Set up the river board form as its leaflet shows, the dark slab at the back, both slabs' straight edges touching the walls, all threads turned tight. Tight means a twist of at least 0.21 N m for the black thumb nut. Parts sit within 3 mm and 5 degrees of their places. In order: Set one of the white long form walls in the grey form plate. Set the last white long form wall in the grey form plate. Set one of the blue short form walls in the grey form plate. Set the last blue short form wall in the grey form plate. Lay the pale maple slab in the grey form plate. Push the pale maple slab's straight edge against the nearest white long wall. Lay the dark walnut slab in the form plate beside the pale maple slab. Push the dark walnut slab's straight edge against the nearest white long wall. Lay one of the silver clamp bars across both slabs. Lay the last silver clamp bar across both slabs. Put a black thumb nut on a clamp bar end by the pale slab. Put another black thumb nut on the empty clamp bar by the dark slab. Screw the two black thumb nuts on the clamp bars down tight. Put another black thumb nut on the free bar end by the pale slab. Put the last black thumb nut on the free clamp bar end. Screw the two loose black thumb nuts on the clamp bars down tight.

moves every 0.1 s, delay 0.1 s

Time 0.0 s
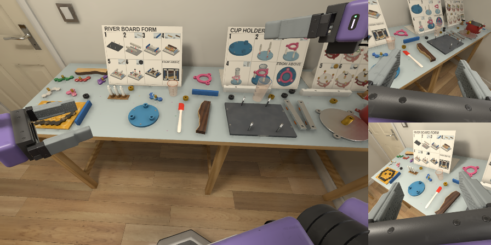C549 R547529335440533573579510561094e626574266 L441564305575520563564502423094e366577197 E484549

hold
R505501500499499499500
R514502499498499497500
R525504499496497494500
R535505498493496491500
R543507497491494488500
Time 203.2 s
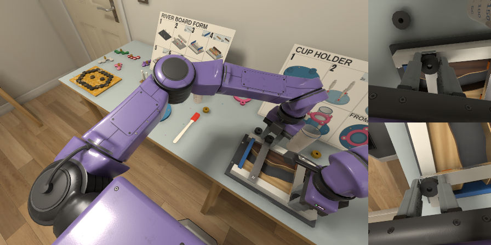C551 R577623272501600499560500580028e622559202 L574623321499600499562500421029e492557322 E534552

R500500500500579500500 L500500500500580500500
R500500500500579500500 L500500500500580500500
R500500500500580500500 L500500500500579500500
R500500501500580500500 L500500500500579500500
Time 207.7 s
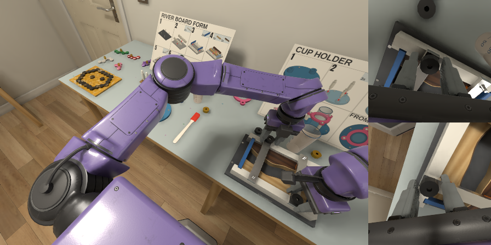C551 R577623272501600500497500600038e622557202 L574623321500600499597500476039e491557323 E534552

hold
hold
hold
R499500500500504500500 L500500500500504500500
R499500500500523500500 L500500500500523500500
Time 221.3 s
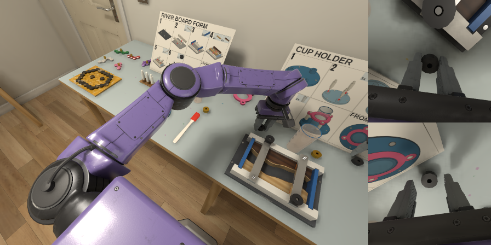C551 R654629306499600500561500421048e613569233 L575629340500600500401500511028e494561321 E534552

hold
hold
hold
hold
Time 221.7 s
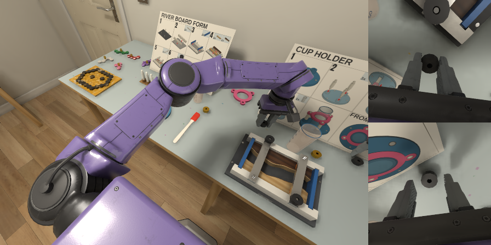C551 R654629306499600500561500421048e613569233 L575623340500600499401500511028e494558321 E534552

hold
E492500
E468500
E434500
E403500
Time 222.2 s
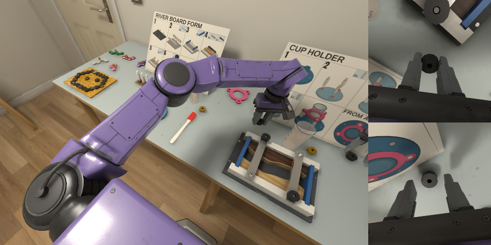C551 R650629315499600500565500424048e613569240 L568623344500600499400500505028e489558320 E531552

E388500
E393500
E419500
hold
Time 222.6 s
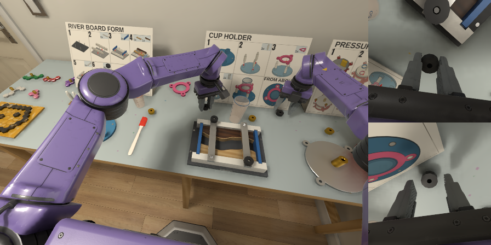C552 R599629370500600500591500458048e597569286 L513623363500600499407500463028e451558308 E507552

hold
hold
hold
hold
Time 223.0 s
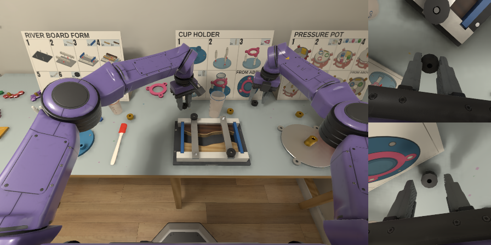C552 R582629381500600500595500469048e589569297 L497623364500600499412500453028e442558302 E500552

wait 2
R500507500500501500500
R499513500
R499518500
R499518500
R500513500
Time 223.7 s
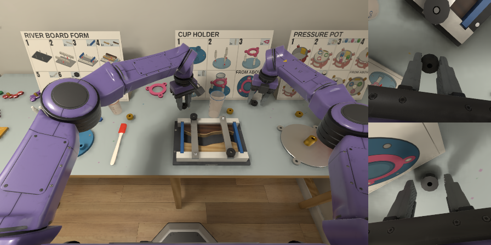C552 R582632381500600499595500468048e589570298 L497623364500600499412500453028e441558302 E500552

R500508500
hold
R500501500500501500460
R500500500500500500460
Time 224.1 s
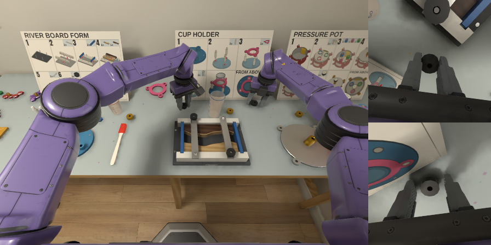C551 R582635381500600499595500468048e589572298 L497623364500600499412500453028e441558302 E500552

R500500500500500500460
R500500500500500500490
R500499500500500499490
R500493500500500499490
R500487500
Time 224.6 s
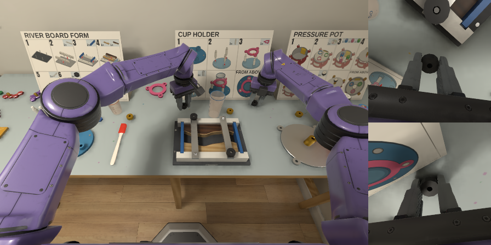C551 R582635381500600499595500468027e588572298 L497623364500600499412500453028e441558302 E500552

R500479500
R500474499
R500470499
R500470499
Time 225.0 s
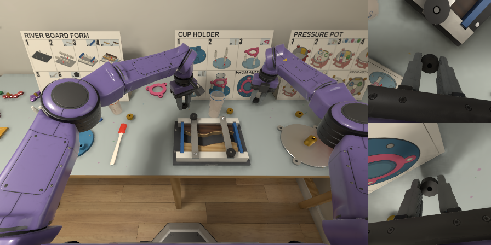C552 R582629381500600499595499468027e589570298 L497623364500600499412500453028e441558302 E500552

R500477500
hold
hold
R500498500
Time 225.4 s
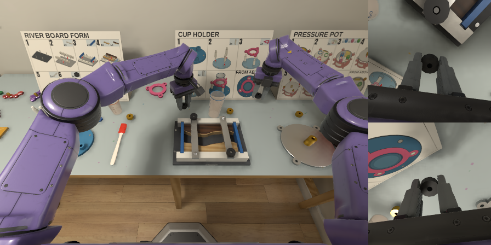C551 R582623381500600499595499468027e588566298 L497623364500600499412500453028e441558302 E500552

hold
hold
R492490494500499500500 L499491500
R484482488500498500500 L500482499
R470478478500495500500 L501472493500498500500
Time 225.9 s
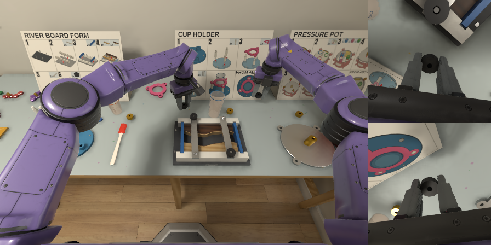C552 R581622380500600499595499468027e589566297 L497622364500600499412500453028e441558302 E500552

R458481468500493501500 L503467483500494500500
R450485462500490501500 L505469468500488500500
R445488458500488501500e522494486 L508476454500483500500
R443490457499487500500 L509485446500479500500
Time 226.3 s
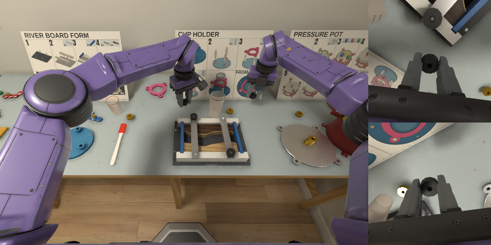C552 R571617374500600500596500474027e595561293 L498614361500600500414500449028e439553301 E500552

R442490457499486500500 L510492444500476500500
R443492458499487500500 L510496445499475500500
R446493460500488501500 L509499446499474500500
R451496464500490501500 L509499448499474500500
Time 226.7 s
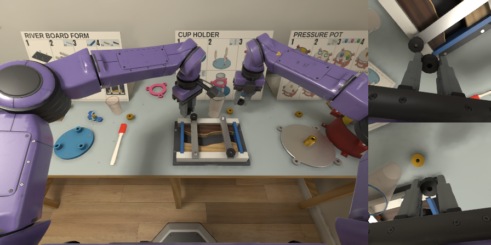C551 R553614360501600500599499489027e599560290 L501610343500600500430500428028e431547299 E500552

R458499469500492501500 L509500448499474500500
R467504475499494500500 L510500446500475500500
R475508481499496500500 L510501445500475500500
R484512488 L510503445500477500500
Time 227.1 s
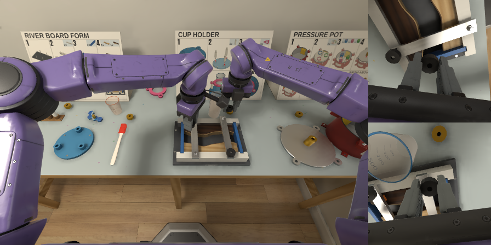C551 R541613351500600500600500497027e599559290 L504610328500600500451500413028e426545298 E500552

R491514494 L509506448499480499500
R496512497 L508510456499484500500
L506514466499488500500
L504517478
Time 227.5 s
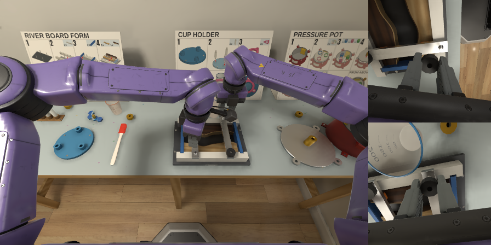C551 R537617349500600500600500498027e598561291 L506612313500600500470500405028e425544297 E500552

L502518488
L501514494
L500509498
hold
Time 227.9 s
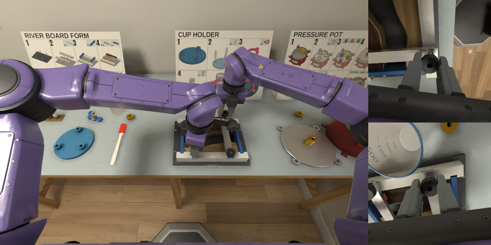C551 R537618348500600500600500498027e598561291 L507617309500600500475500403028e425546298 E500552

hold
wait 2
L500501500
L500503499
L500505499
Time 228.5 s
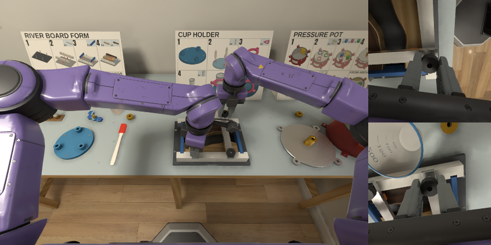C551 R537618348500600500600500498027e598561291 L507618309500600500474500403028e425546298 E500552

L500507499
L500507500
L500507500
L500507500
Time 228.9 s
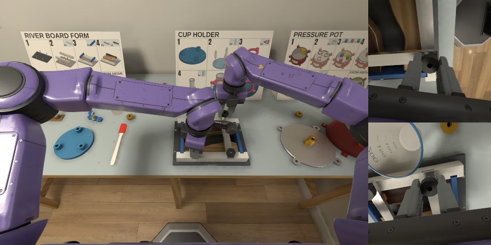C551 R537618349500600500600500498027e598561291 L507619308500600500474500403028e426547299 E500552

L500508500
hold
hold
hold
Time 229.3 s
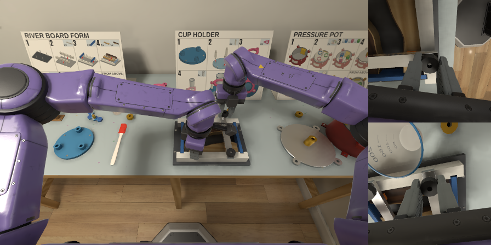C551 R537618349500600500600500498027e599561291 L507622308500600500474500403028e426548299 E500552

hold
R500501501
R500503501
R500505501
R500507500
R500508500
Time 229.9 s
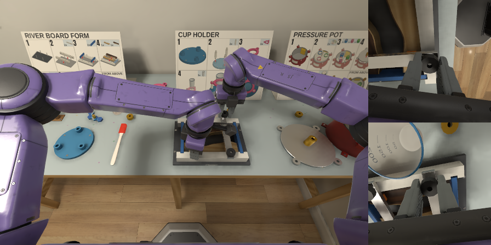C551 R537618349500600500600500498027e598561292 L507621309500600500474500403028e426548299 E500552

R500508500
R501508500
R501507500
hold
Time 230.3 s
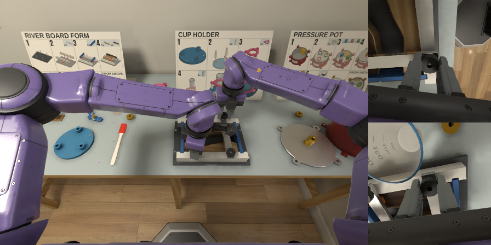C551 R537621349500600500600500498027e599562292 L507621309500600500474500403028e426548299 E500552

R500503500
hold
hold
R500502501500513500500 L500502500500514500500
R500502501500527500500 L500502500500528500500
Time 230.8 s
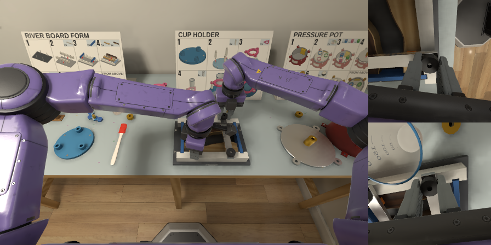C551 R537621349500600500600500498027e599563292 L507622309500600500474500403028e426548299 E500552

R500502501500540500500 L500502500500540500500
R500502501500544500500 L500502500500544500500
R500502501500535500500 L500502500500534500500
hold
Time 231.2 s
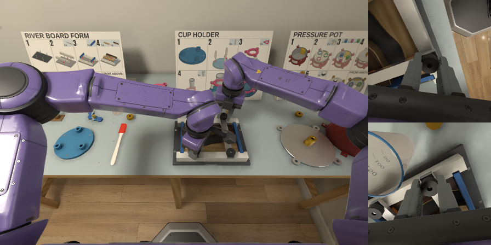C551 R537621349500600500593500463027e599564292 L507622309500600500442500419028e426548299 E500552

R500502500 L500502500500510499500
hold
hold
L500502500500501500500
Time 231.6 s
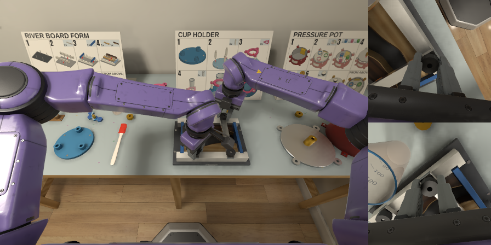C551 R537621349500600500587500451027e599564292 L507622309500600500432500427028e426547299 E500552

hold
hold
R500502500500500500512 L500502500500500500511
hold
hold
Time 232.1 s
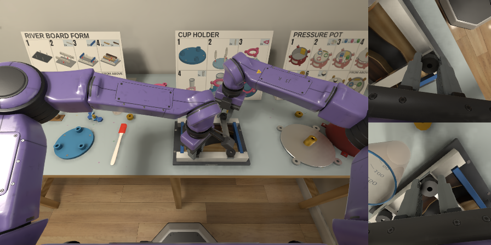C551 R537622349500600500587500451039e599564292 L507622309500600500431500427036e426547299 E500552

hold
R500499500500497500500 L499499500500497500500
R500499500500478500500 L500499500500479500500
R500500500500457500500 L500499500500457500500
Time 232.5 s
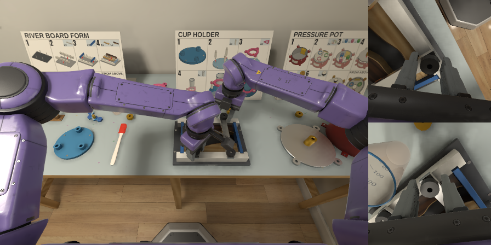C551 R537622349500600500587500451039e599564292 L507622308500600500432500427039e426548299 E500552

R500500500500439500500 L500499500500438500500e499500500
R500499499500429500500 L500499500500429500500
R500499499500425500500 L500500500500425500500
R500499499500424500500e500495499 L500500500500424500500
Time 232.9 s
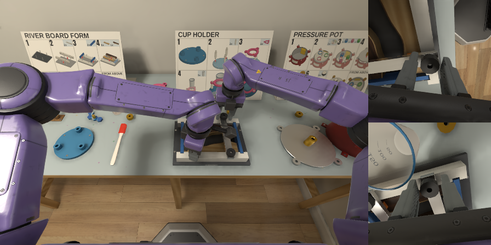C552 R537622349500600500600500498039e599562291 L507622308500600500475500403039e426548299 E500552

R499499500500423500500 L500500500500423500500
R499500500500427500500 L500499500500427500500
R500499500500445500500 L500499499500445500500
hold
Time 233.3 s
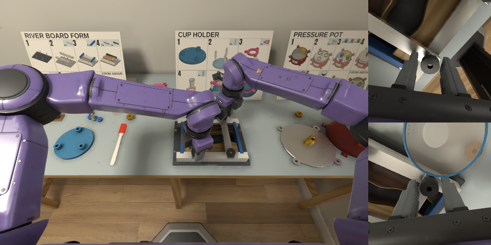C552 R537622349500600500572500569039e598560291 L507622309500600500550500413039e425549299 E500552

R500499500500485500500
R500500500499495500461 L500500500501495500461
hold
hold
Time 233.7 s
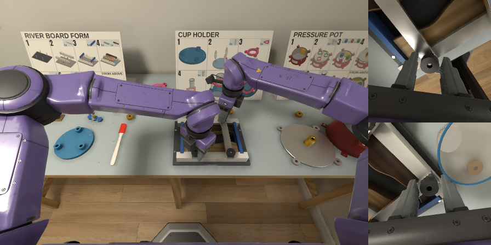C551 R537621349500600500550500587030e598560291 L507622308500600500572500431037e425550299 E500552

R500500500500500500500 L500500500500500500500
R500500500500503500500 L500500500500503500500
R500500500500522500500 L500500500500521500500
R500501500500543500500 L500500500500543500500
R500501500500562500500 L500500500500562500500
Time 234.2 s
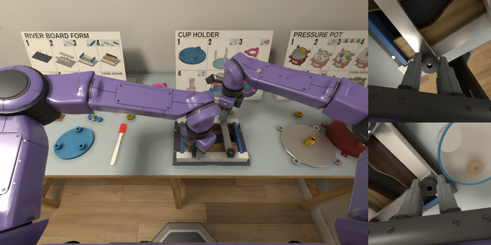C551 R537621348500600500553500585027e598560291 L507622308500600500570500429028e425550299 E500552

R500501500500571500500 L500500500500571500500
R500501501500575500500 L500500500500575500500
R500501501500576500500 L500500500500576500500
R500501501500576500500 L500500500500577500500
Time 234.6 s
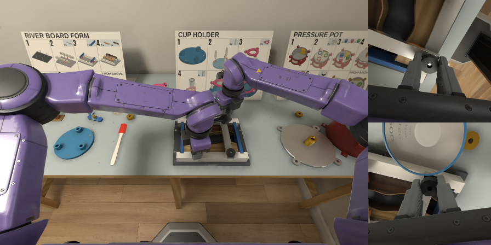C551 R537622348500600500594500535027e598561291 L507622308500600500512500401028e426548299 E500552

R500501501500573500500e502513501 L500500500500573500500
R500501501500555500500 L500500500500555500500
R500501501500534500500
L500500500500515500500
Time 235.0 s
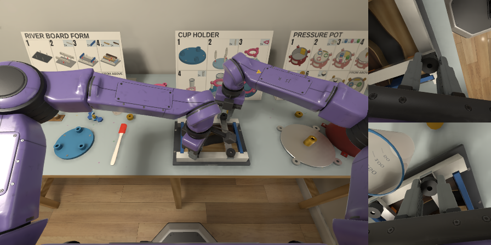C551 R537622348500600499593500463027e599564292 L507622308500600500442500419028e426547299 E500552

hold
L500500500500502500500
hold
hold
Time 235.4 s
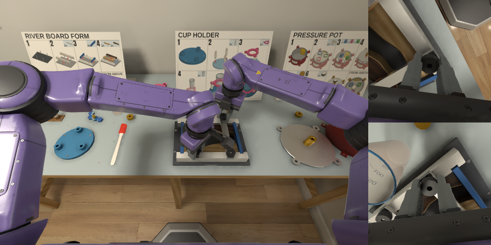C551 R537622349500600499587500450027e599565292 L507622309500600500432500427028e426547299 E500552

R500500501501499500512 L500500500500500500511
hold
R500500500
R500500499500500500500
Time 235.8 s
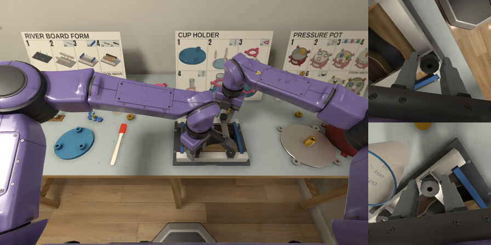C552 R537622349500600500587500451039e599565292 L507622308500600500431500427039e426547298 E500552

R500500499500496500500 L500500500500497500500
R500500500500478500500 L500500500500478500500
R500500500500457500500 L500500500500457500500
R500500500500439500500 L500500500500439500500
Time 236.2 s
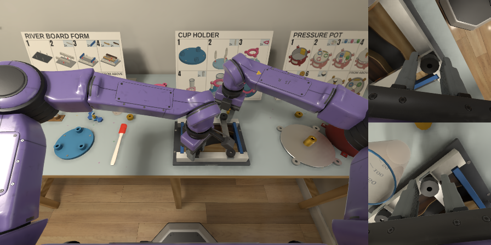C551 R537622349500600500589500454039e599565292 L507622308500600500434500425039e426547299 E500552

R500500500500429500500 L500500500500429500500
R500499500500425500500 L500500500500425500500
R500499500500424500500 L500500500500424500500
R500500500500424500500 L499500500500423500500
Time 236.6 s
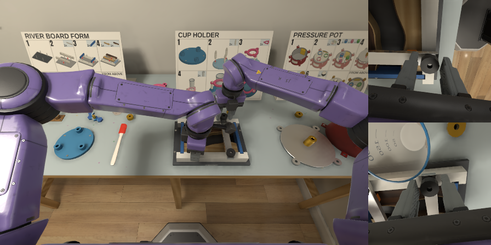C551 R537622349500600500600500508039e599562291 L507622308500600500484500401039e426548299 E500552

R500500500500427500500 L499500500500427500500
R500500500499445500500 L500500500500445500500
L500500500
R500500500500485500500
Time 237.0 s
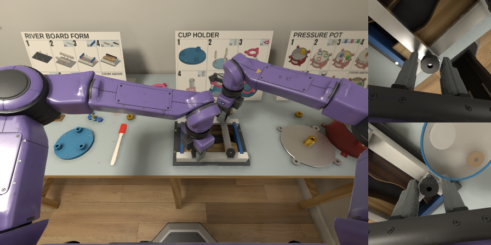C552 R537622349500600500566500575039e598560291 L507622308500600500557500418039e425550299 E500552

R500500500500494500461 L500500500500495500461
hold
hold
hold
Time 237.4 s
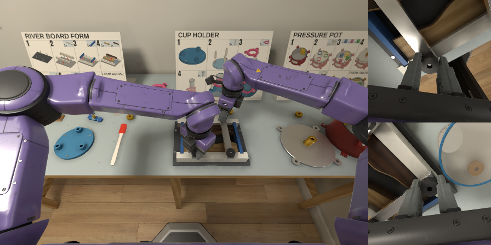C551 R537622349500600500549500587027e598559291 L507622309500600500572500431028e425550300 E500552

R500500500500504500500 L500500500501503500500
R500500500500522500500 L500500500501521500500
R500500500500544500500e502507500 L500500500501543500500
R500500500500562500500 L500500500500562500500
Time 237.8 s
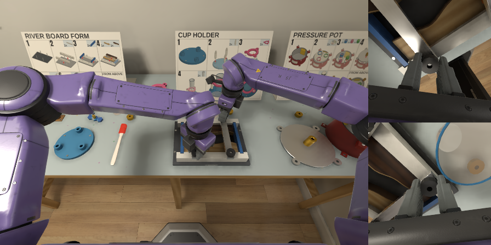C551 R537622348500600499557500582027e598559291 L507622308501600500566500425028e425550300 E500552

R500500500500571500500 L500500500500571500500
R500500500501575500500 L500500500500575500500
R500500500501576500500 L500500500500576500500
R500500500500577500500 L500500500501577500500
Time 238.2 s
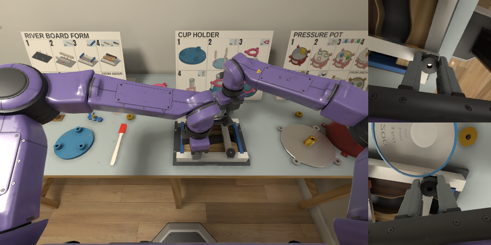C551 R537622348500600500597500526027e598562291 L507622308501600500502500400028e426548299 E500552

R500500500500573500500 L500500500501573500500
R500500500500555499500 L500500500500555500500
hold
L500500500500515500500
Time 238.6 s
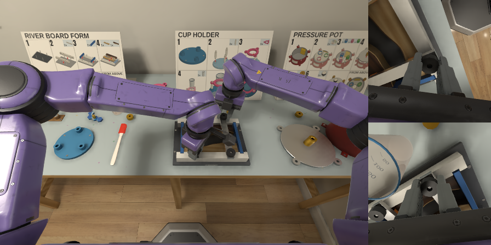C551 R537622348500600500591500458027e599564291 L507622308500600500438500422028e426547299 E500552

R500500500500506500500
hold
hold
hold
